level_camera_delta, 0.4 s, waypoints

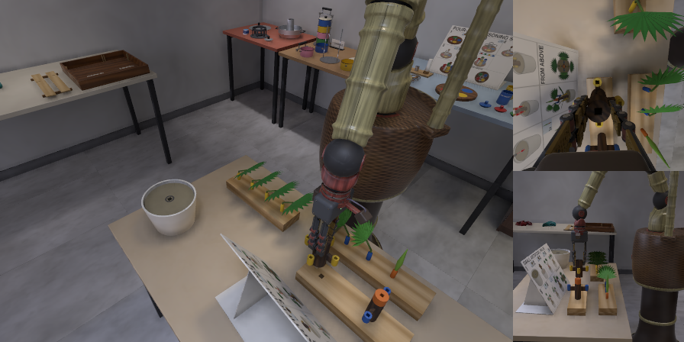R 180 632 475, 0 100 0, 74 0 68, 40. Camera 827, 0 64 77, 100 0 0

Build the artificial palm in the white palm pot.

R381447569500500500491
